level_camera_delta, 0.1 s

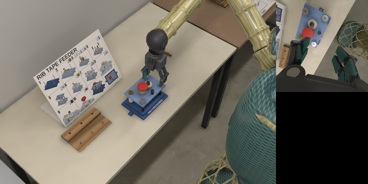R 80 1231 1071, 0 100 0, 85 0 -53, 74. Base. Camera 1486, 0 78 63, 100 0 0

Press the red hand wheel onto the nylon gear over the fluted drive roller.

done
